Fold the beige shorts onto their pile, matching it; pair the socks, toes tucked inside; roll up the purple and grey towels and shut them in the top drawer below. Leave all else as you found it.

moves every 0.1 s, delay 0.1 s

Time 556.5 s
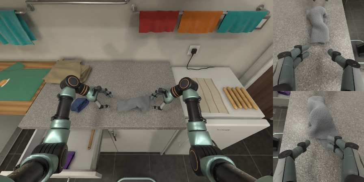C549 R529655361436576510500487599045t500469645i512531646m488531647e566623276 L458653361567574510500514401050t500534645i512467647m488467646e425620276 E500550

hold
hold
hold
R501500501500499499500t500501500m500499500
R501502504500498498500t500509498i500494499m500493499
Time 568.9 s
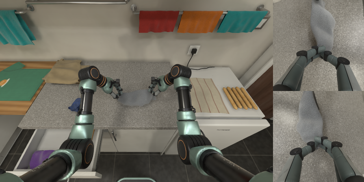C549 R525642376451583526500470595000t500494645i512496644m488509648e555618285 L477641371548584526500529404000t500509643i512510641m488496646e449619281 E500550

R503485493503499501500 L501485499503501499500
R503486493503500501500 L501486499503501499500
R502489494502500501500 L501489498503500499500
R502492495 L500492498502500499500
R501495497 L500495499
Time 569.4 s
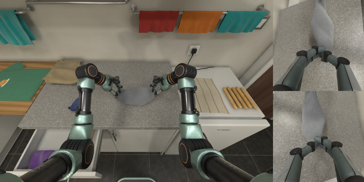C549 R526636373450582529500466594000t500494644i512496644m488509648e556619283 L478635371550582530500534406000t500509643i512510641m488496646e449620281 E500550

hold
hold
R500500499501500500500
hold
hold
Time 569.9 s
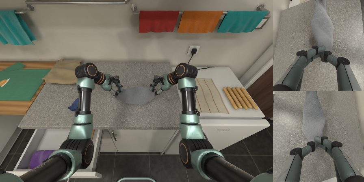C549 R526636373450581530500466594000t500494644i512496644m488509648e556620282 L478635371550581529500534406000t500509643i512510641m488496646e449619281 E500550

hold
hold
hold
hold
hold
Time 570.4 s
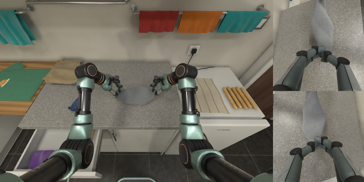C549 R526636373450581530500466594000t500494644i512496644m488509648e556620282 L478635371550581529500534406000t500509643i512510641m488496646e449619281 E500550

hold
hold
hold
hold
hold
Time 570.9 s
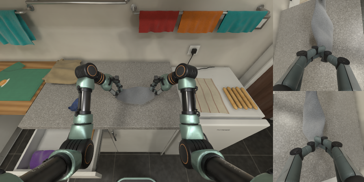C549 R526635373450581530500466594000t500494644i512496644m488509648e556620282 L478635372550581529500534406000t500509643i512510641m488496646e449619281 E500550

hold
hold
hold
R501492498501500501500 L500493498502500499500
R502485497503499501500 L500486498504501499500
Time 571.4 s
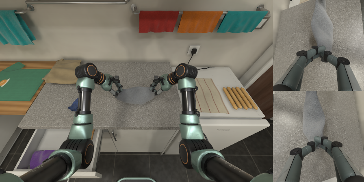C549 R526635373450581530500465594000t500494644i512496644m488509648e556620282 L478634371550581530500535406000t500509643i512510641m488496646e449620281 E500550

R503478496506499502500 L501479497506501498500
R502475495507499502500 L501474497507501498500
R503472495507499503500 L501472497507501497500
R503472495507499503500 L501471498507502497500
R503472496508498503500 L500471498507502497500
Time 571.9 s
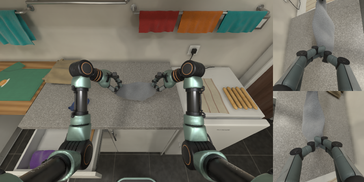C549 R528622371446575538500455589000t500494644i512496644m488509648e560620282 L478622371554575538500545411000t500509643i512510641m488496646e448620281 E500550

R502471497508498502500 L500471498507501497500
R502471498507499502500 L500472498507501497500
R502471498507499502500 L500472498507501498500
R502472498507498503500 L500472498508502498500
R502472498508498503500 L500472499508502498500
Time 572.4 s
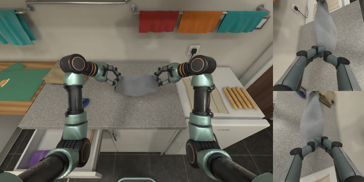C549 R529607371442567546500443582000t500495644i512497644m488509648e564619283 L478607371558567546500557418000t500509643i512510641m488496646e446619283 E500550

R502472498508498502500 L500471499508502498500
R501472498508498502500 L500472498508502498500
R501471499508498502500t500528482 L499472498508502497500
R501472499508498502500 L499471499508502497500
R501471498508498502500 L500471499508502498500
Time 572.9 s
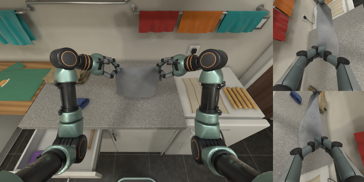C549 R529593371438558553499432573000t500495644i512497644m488509648e568617286 L478592371562558553500568427000t500509643i512510641m488496646e442617286 E500550

R501473498507499502500 L500473498507501498500
R501478498506499502500 L500478498506501498500
R500484499504499501500 L500484498504501499500
R500491499 L500492499
hold
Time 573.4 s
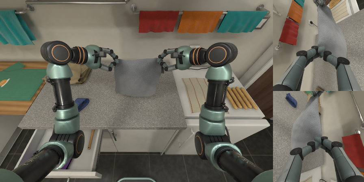C549 R529583371436552557500426567000t500495644i512497644m488509648e571615289 L478583371564552557500574433000t500509643i512510641m488496646e440615288 E500550

L500499499
hold
hold
hold
hold
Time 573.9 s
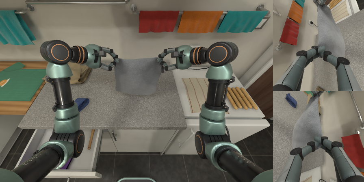C549 R530583371436552557500426567000t500495644i512497644m488509648e571615289 L478583371564552557500574433000t500509643i512510641m488496646e440615288 E500550

hold
hold
hold
hold
hold
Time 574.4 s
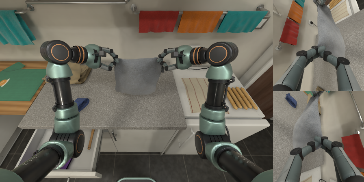C549 R530583371436552557500426567000t500495644i512497644m488509648e571615288 L478583371564552557500574433000t500509643i512510641m488496646e440615288 E500550

hold
hold
hold
hold
hold
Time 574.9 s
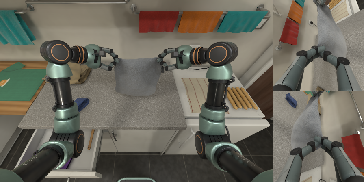C549 R530583371436552557500426567000t500495644i512497644m488509648e571615288 L478583371564552557500574433000t500509643i512510641m488496646e440615288 E500550

hold
hold
hold
hold
hold
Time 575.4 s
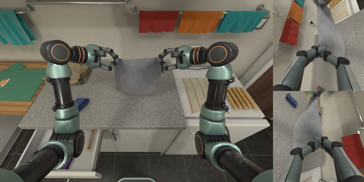C549 R530583371436552557500426567000t500495644i512497644m488509648e571615288 L478583371564552557500574433000t500509643i512510641m488496646e440615288 E500550

hold
hold
hold
hold
hold
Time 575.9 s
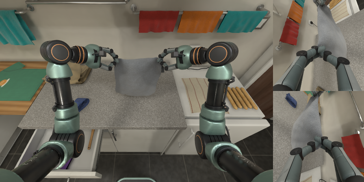C549 R530583371436552557500426567000t500495644i512497644m488509648e571615288 L478583371564552557500574433000t500509643i512510641m488496646e440615288 E500550

hold
hold
hold
hold
hold
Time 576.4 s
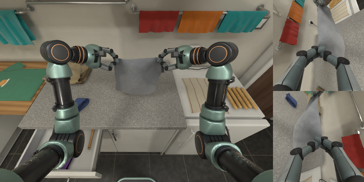C549 R530583371436552557500426567000t500495644i512497644m488509648e571615288 L478583371564552557500574433000t500509643i512510641m488496646e440615288 E500550

R500501503 L500501503
R500503508 L500503508
R500506513 L500505513500499501500
R500507516501501499500 L500507516
R500508517 L500509517
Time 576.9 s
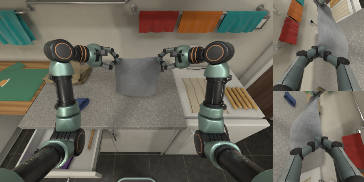C549 R530586376436552557500426567000t500495644i512497644m488509648e570614290 L478585376563552557500574433000t500509643i512510641m488496646e441614290 E500550

R499509516500501499500 L500510517501499501500
R499510516500501499500 L500510516
R500510516 L500509516
R501511516500501499500 L500510516500499501500
R500511516500502499500 L500511515500498501500
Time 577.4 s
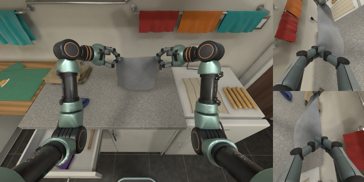C549 R530592386438553558499426567000t500495644i512497644m488509648e567613292 L478591386562553558500574433000t500509643i512510641m488496646e443612292 E500550

R500512515 L500512514
R500512514501501499500 L500513514
R500513513501501499500 L500513514500499501500
R500514513500501499500 L500514514
R500514513499501499500 L500514513500499501500
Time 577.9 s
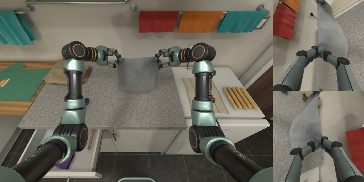C549 R529599394440554559500426567000t500495644i512497644m488509648e565612293 L478598394560554559500574433000t500509643i512510641m488496646e444611293 E500550

R500514512499502499500 L500515512500498501500
R500515512 L500515511500498501500
R500515511500501499500 L500515510
R500515511500501499500 L500515511499499501500
R500516510500501499500 L500516511
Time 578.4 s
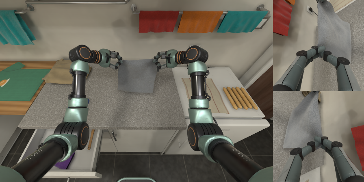C549 R529607401442555560500427568000t500495644i512497644m488509648e564611294 L478607401558555560500573432000t500509643i512510641m488496646e445610294 E500550

R500517509499501499500 L500516510499499501500
R500518509499501499500 L500517509500498502500
R500517509500502499500 L500517508500498502500
R500517507500502498500 L500519506
R500518504499502498500 L500519504499499501500
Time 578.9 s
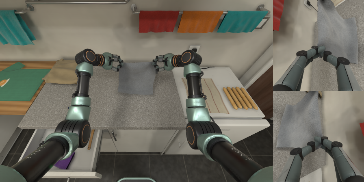C549 R529617406444557560500427569000t500495644i512497644m488509648e562610295 L478617406556557560500572431000t500509643i512510641m488496646e446609295 E500550

R500519501498501499500 L500519501498498501500
R500519497497501499500 L500519498497498502500
R500519495497501498500 L500519495497498502500
R499518492496502498500 L500518492497499501500
R499518490496502499500 L500518490496499501500
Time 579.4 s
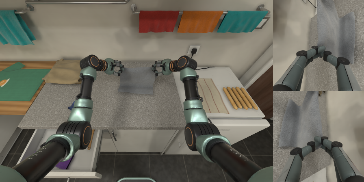C549 R529628405447562558500431573000t500495644i512497644m488509648e561611293 L478628405553562559500569428000t500509643i512510641m488496646e447611293 E500550

R500517489495501499500 L500517489495499501500
R500516488495500499500 L500516487494499501500
R500514485495500499500 L500513485495499501500
R500513483494501499500 L500513483495500501500
R500511482495501500500 L500511482495500501500
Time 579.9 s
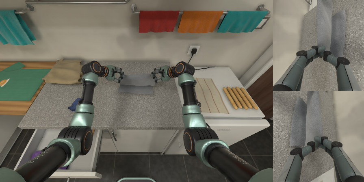C549 R529637399449568553500438579000t500495644i512497644m488509648e560615289 L478636399551568553500562421000t500509643i512510641m488496646e448614289 E500550

R499510482495500500500 L500510482495500501500
R500510481495500500500 L500510481495500500500
R500510481495500499500 L500510481495500500500
R500511481495500499500 L500510482495500500500
R499510482495500500500 L500510482495500500500
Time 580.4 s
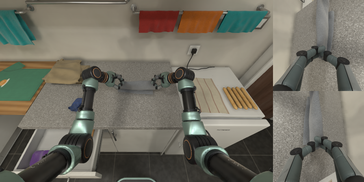C549 R529643390450573547500445584000t500495644i512497644m488509648e560619284 L478642390550573547500555416000t500509643i512510641m488496646e448618284 E500550

R500510481495500500500 L500510481495500500500
R500509481495500500500 L500509481495500500500
R500509481495500500500 L500509481495500500500
R499508481496500500500 L500509480495500500500
R499508480496500500500 L500508480496500500500
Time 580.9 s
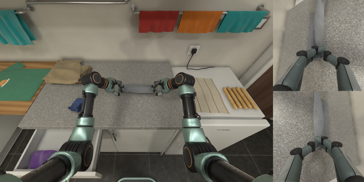C549 R529649379450577541500453588000t500495644i512497644m488509648e560622278 L478648379550577540500546411000t500509643i512510641m488496646e449621278 E500550

R500507481495500500500 L499507481496500500500
R500507484 L499506485496500500500
R500504490498500500500 L500504490
R500502494 L500502494
hold
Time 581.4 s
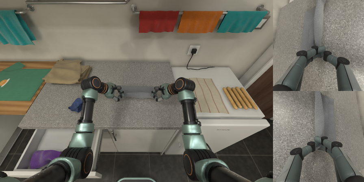C549 R529652374450579537500457591000t500495644i512497644m488509648e559624274 L478651374550578537500542409000t500509643i512510641m488496646e449623274 E500550

hold
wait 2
R500499496499500500500 L500499496499500500500
R500500492498500500500 L500500492498500500500
R500501488498500500500 L500501488497500500500
R500501485497500501500 L500501486497500500500
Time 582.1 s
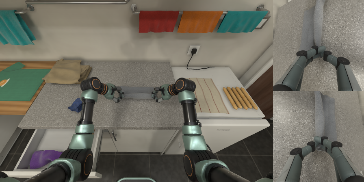C549 R530652370450579535500460592000t500495644i512497644m488509648e560625273 L478652370550579534500540408000t500509643i512510641m488496646e449624273 E500550

R500501484497500501500 L500501485497500500500
R500501485497500500500 L500502484497500500500
R499502485496499500500 L500501485497501500500
R499501486496499500500 L499501485497501500500
R500501485497500500500 L499500485497500500500
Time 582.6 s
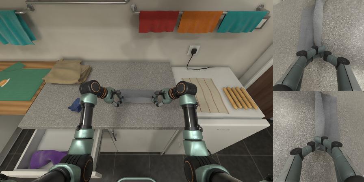C549 R529653364450581530499465594000t500495645i512497644m488509648e560626269 L478653364550581530500535406000t500509643i512510641m488496646e450626269 E500550

R500500484498500500500 L500501485497500500500
R500500484498500500500 L500500484497500500500
R500500485497500500500 L500500484
R500501485 L500500485498500500500
R500500485498500500500 L500501485497500500500
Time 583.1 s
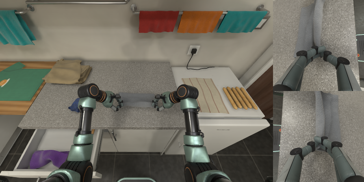C549 R530654356450582527500469595000t500495645i512497644m488509648e559628264 L478653356550582527500531405000t500509643i512510641m488496646e450627264 E500550

R500500488498500500500 L500499489
R500499492 L500499491
R500499495499500500500
hold
hold
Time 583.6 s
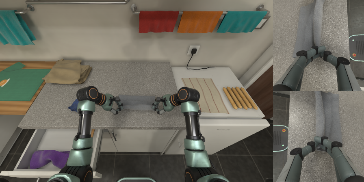C549 R530654352450583525500471596000t500495645i512497644m488509648e559629261 L478654353550583526500529404000t500509643i512510641m488496646e450628261 E500550

hold
R500501496 L500501496499500500500
R500502493499500500500 L500502492
R499504490498500500500 L500504489498500500500
R499505488498500500500 L500505488498500500500
R500507487497500500500 L500507488497500500500
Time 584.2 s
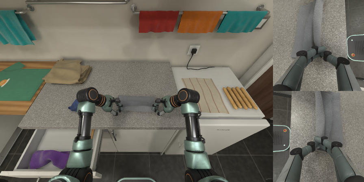C549 R529655350450583524500473596000t500495645i512497644m488509648e559629259 L478655350550583524500527404000t500509643i512510641m488496646e451629259 E500550

R500507487497500500500 L500507488497500500500
R500507489497500500500 L500508488497500500500
R500509489 L500509488498500500500
R500510489498500500500 L500509489498500500500
R500509490498500500500 L500509490498500500500
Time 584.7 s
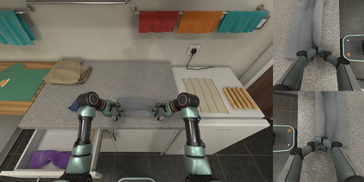C549 R529660344450584520500477597000t500495645i512497644m488509648e559630254 L478660344550584520500523403000t500509643i512510641m488496646e451630254 E500550

R500508492498500500500 L500508493
R500506495 L500506495499500500500
R500503497 L500503497
hold
hold
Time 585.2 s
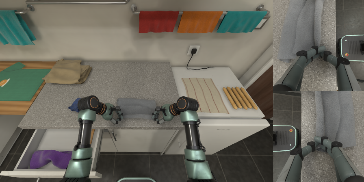C549 R529663341450585518500479598000t500495645i512497644m488509648e559630253 L478663341550585518501521402000t500509643i512510641m488496646e451630253 E500550

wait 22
R500495500 L500494501
R500489502501500500500 L500489503501500500500
R500483505502500500500 L500483506502500500500
R500480507503500500500 L500481509503500500500
R500479509 L500479511
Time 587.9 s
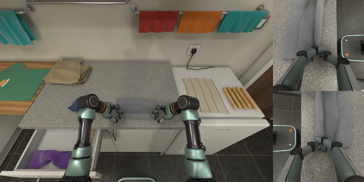C549 R530659343450584520500477597000t500495645i512497644m488509648e559630255 L478658343550584520501523403000t500509643i512510641m488496646e451629256 E500550

R500480510502500500500 L500479512502500500500
R500480511503500500500 L500480512503501500500
R500480510504500500500 L500481513504500500500
R500480511504500501500 L500481513504500500500
R500481512504500501500 L500480513504500500500
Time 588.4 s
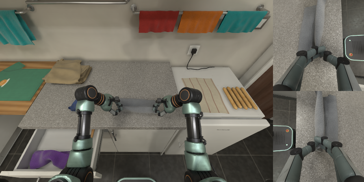C549 R530649349450583524500472596000t500495645i512497644m488509648e559629261 L478648350550583524500528404000t500509643i512510641m488496646e451628262 E500550

R500482513504500500500 L500481514504500500500
R500483514504500500500 L500482515504500500500
R500484516504500500500 L500484516504500500500
R500485516504500500500 L500486517505500500500
R500486517505500500500 L500487518505500500500
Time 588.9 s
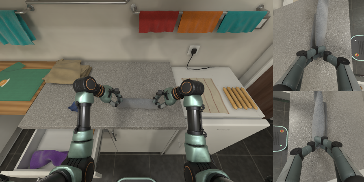C549 R530640357450581530500465594000t500495645i512497644m488509648e559626268 L478640359550581530500534406000t500509643i512510641m488496646e451625270 E500550

R500489518505500500500 L500488519505500500500
R500490519505500500500 L500490520505500500500
R500491519505500500500 L500491520505500500500
R500492520505500500500 L500492521505500500500
R500493520505500500500 L500493521505500500500
